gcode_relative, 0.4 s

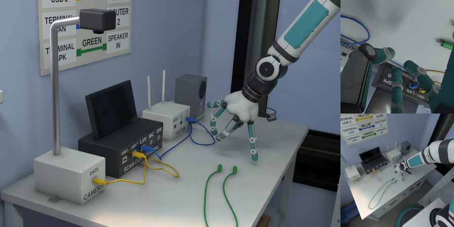R 581 -16 929, 50 -2 -86, 29 95 15, 23, tips 0 -20 147, 113 -37 129, 11 16 146, -12 15 146, -111 -36 131. Camera 127 1145 1376, 45 -84 -30, -87 -49 5

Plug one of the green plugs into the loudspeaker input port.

G91 G1 X-17.4 Y39.8 Z6.8 A7.6 B15.5 C-22.3 S23.2
